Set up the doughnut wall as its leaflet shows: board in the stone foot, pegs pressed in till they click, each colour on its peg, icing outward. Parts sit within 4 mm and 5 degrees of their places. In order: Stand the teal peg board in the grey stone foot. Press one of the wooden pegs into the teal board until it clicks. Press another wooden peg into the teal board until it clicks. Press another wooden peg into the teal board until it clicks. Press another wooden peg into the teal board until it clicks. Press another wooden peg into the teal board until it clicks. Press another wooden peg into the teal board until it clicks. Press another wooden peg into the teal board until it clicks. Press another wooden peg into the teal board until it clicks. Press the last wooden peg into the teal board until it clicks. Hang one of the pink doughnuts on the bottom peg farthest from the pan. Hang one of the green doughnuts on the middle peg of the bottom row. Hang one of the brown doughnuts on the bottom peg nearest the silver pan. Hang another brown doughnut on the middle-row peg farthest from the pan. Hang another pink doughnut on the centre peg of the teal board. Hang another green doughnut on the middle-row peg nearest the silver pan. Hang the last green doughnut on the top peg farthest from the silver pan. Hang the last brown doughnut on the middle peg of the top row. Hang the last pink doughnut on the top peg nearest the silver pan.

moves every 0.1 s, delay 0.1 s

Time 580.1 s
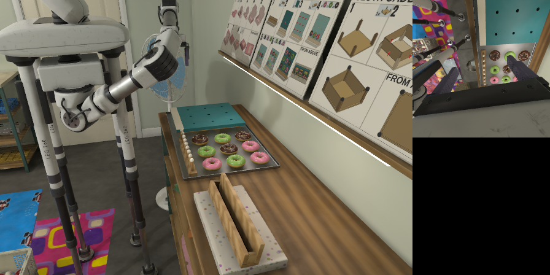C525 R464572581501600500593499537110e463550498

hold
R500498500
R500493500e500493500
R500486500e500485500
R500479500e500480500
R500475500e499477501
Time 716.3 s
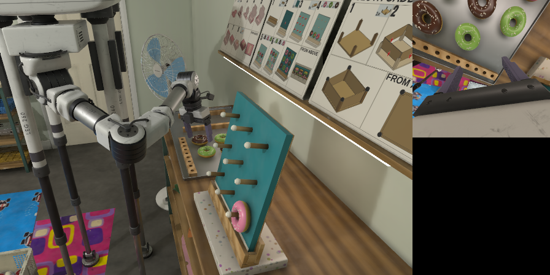C525 R493628519513599503578491438089e449588437

R513529526498500507500
R510522515499500504500
R506512506
hold
hold
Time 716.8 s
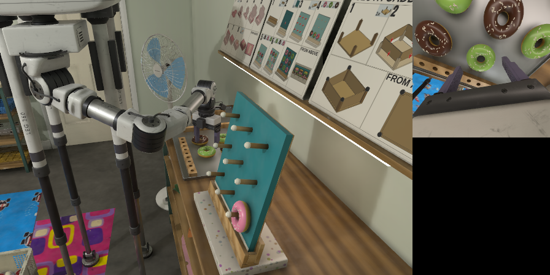C525 R499641532500600499578500438089e457591452

hold
hold
R500506500501500500497
R499512500501500500496
R499518500500499500508
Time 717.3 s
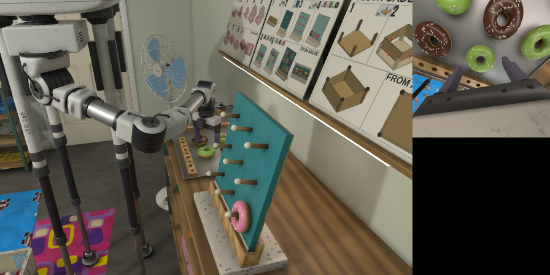C525 R499642532500600500578500438089e457591452

R499521500
R499519500500500500500
R500515500500500500497e496510501
R500508500
hold
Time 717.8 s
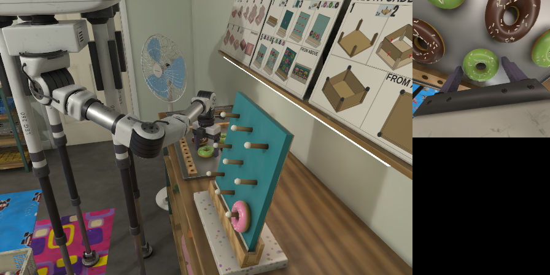C525 R499652532500600500579500438085e455596453

R500500500500500500497
hold
R500500500500500500497
hold
R500500500500500500497
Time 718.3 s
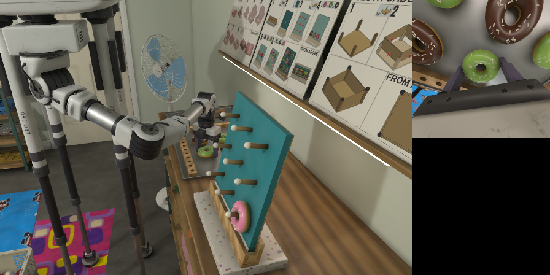C525 R499652532500600500579500438078e455596453

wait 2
R500499500
R500494500
R500487499
R500477497501500499500
R500467493501500498500
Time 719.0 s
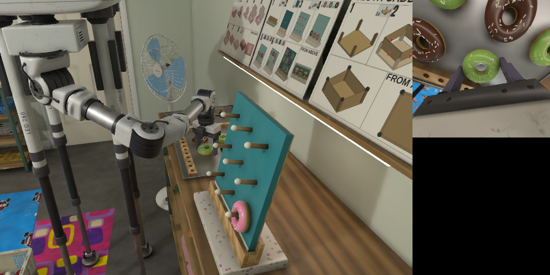C525 R499648531500600500579500438077e455595452

R499461482502500494500
R498460469503500490500
R497464458504500486500e474493452
R496469451504500483500e463499446
R496475448505500481500
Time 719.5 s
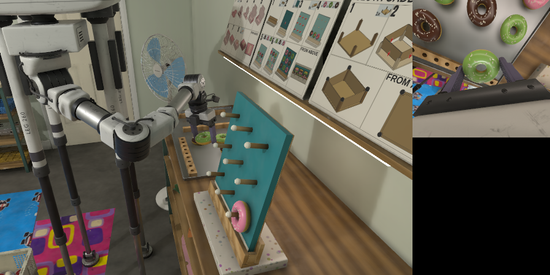C525 R497628516519598505578488438077e449588437

R496478446505500481500
R496481444505500482500
R496483443504500482500
R497484443505500481500e422517467
R497485442505500481500e416522477
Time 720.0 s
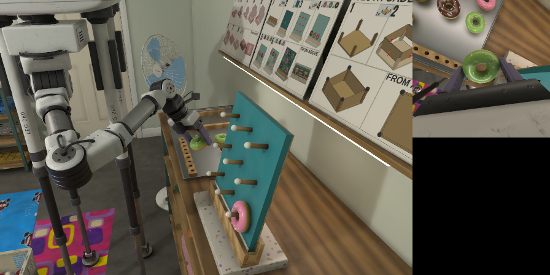C525 R493617483555582513569465436077e407593407

R498487441505500481500
R498489441505500481500
R499491440505500481500
R499492440504500481500
R501495440504500481500
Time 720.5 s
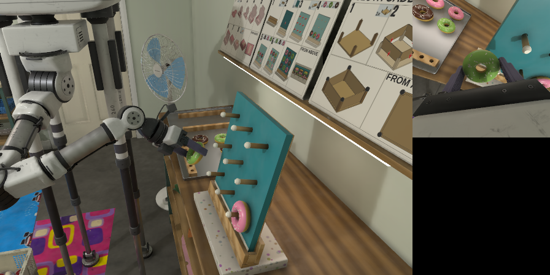C525 R491611454578560519555449434077e371603406

R503499441505499482500
R508505443505499482500e471511515
R512510447505500483500
R517517460503501486500
R521520474502501490500
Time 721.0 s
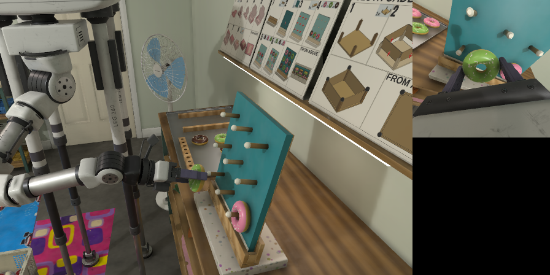C525 R495615422593527523535439429077e351611415

R518516489501500495500
R511508498500500498500
R505502500
hold
hold
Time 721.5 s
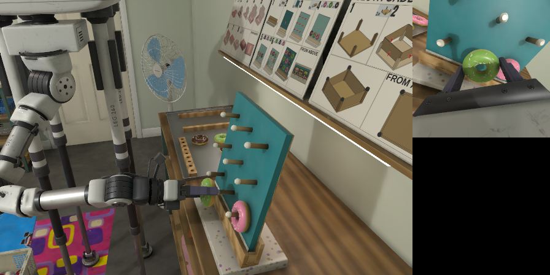C525 R501619418595522523532438429077e356616417

hold
R502500502
R505501503
R511503504
R517504505
R522505507
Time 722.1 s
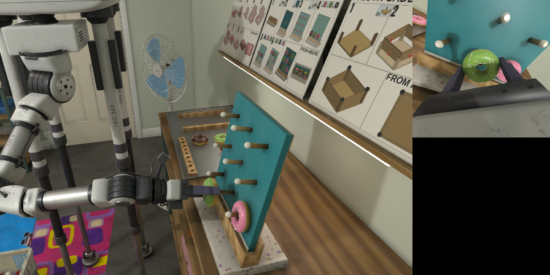C525 R503620419595523523532438429077e358616416

R523505507
R520506506
R515506504
R509504503
R505503501
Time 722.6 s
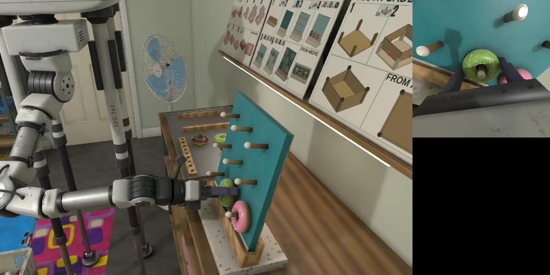C525 R514623422595523523532438429077e369616414

hold
hold
R500500500
hold
hold
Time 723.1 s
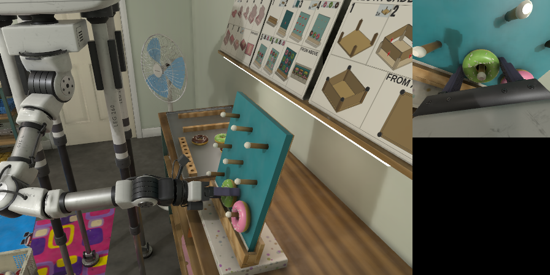C525 R515623422595522523532438429077e370616414

hold
R501500500500500500512
hold
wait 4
R498500500
R493499498
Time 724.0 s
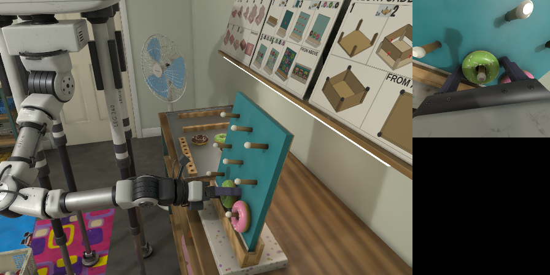C525 R515623422595522523532438429089e370616414

R486496498
R477493498499500501500
R470492504499500502500
R468490517499500505500
R470490534498499509500e478493501
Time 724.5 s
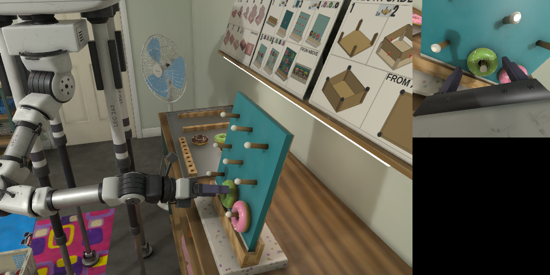C525 R506621423594524522533437429089e360615415

R476492548497499512500e493502504
R483495557496500515500
R488496561496500517500
R490497561496500517500
R492499561496500517500
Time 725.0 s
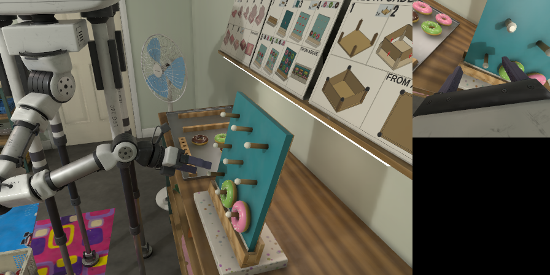C525 R494617452584550521549445433089e365616415

R494500562496501517500
R494501563495501517500
R494502562495500517500
R495503562496500517500
R496504562496500517500
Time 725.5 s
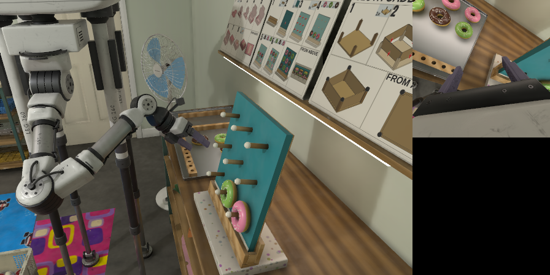C525 R492617486565575515564458436089e406610415

R496505563495500517500
R496506563495500517500e577471540
R496508563496500517500e570458541
R496509562496500517500e560461546
R496511561496499517500e551464553
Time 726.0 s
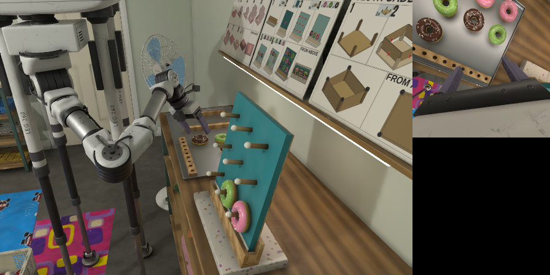C525 R491620520538592508574475437089e447593436

R497514560496500517500e541476558
R498519558496500516500e530492562
R498525554496500515500e520504560
R498532546497500513500
R498534535498500510500
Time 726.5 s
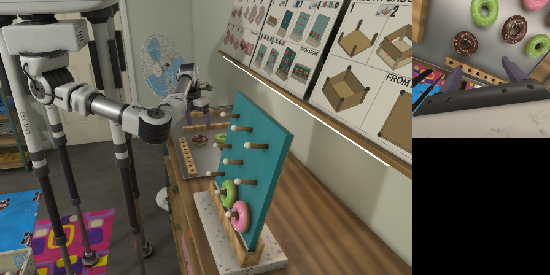C525 R491630551508600501578494438089e463588467

R499528521499499506500
R500519510500499503500
R500510504
hold
hold
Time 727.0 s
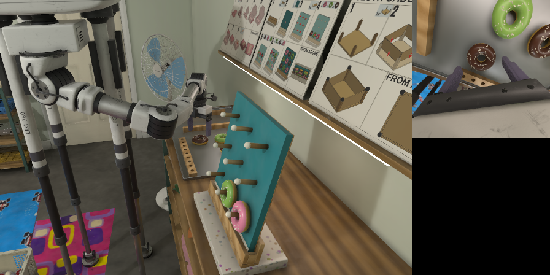C525 R491641560500600500579500438089e463591474

hold
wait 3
R501500499
hold
hold
hold
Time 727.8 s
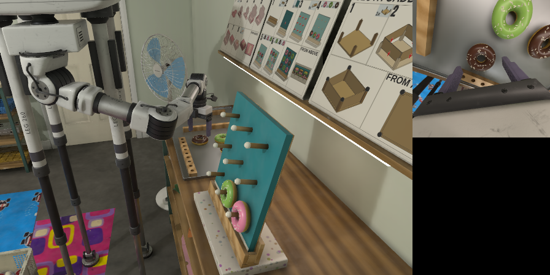C525 R491641559500600500579500439089e463591474

R500506500500501500497
R500512500500501500496
R500518500500500500508
R500522500500500500500
R500520500
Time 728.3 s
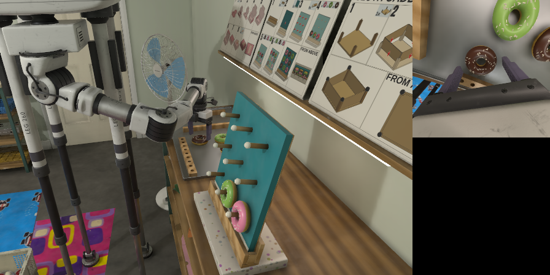C525 R491647560500600500579500438085e462593474

R500515500500500500497
R500508500
hold
R500500500
hold
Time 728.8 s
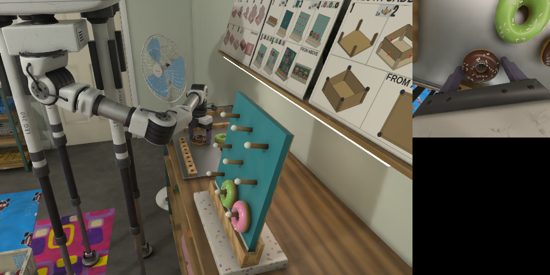C525 R491652559500600500578500438084e461596474

R499500500500500500497
hold
R500500500500500500497
hold
R500500500500500500497
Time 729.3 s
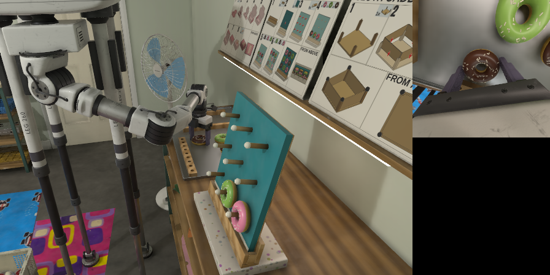C525 R491652559500600500578500438078e461596474

hold
R500500500500500500497
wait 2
R500499500
R500494500
R500487499
R500475496e502493496
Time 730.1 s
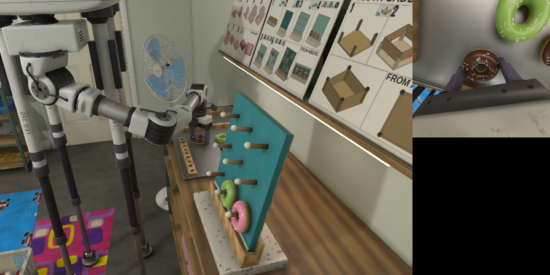C525 R491651559500600500578500438074e461595474

R500466491
R500460479
R499460466e502472466
R497465454e498467453
R496471446e492467447
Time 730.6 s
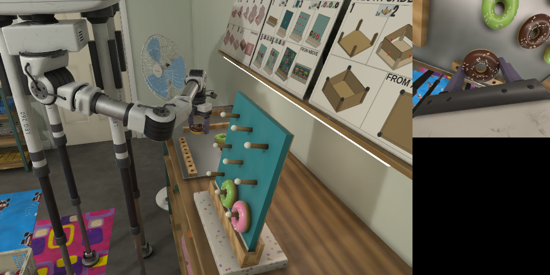C525 R490633551500600500578500438074e462587465

R496477442e485477447
R496481440e479484448
R496484439e474478446
R497486438500500500500e469480447
R498489441501500497500e464489450
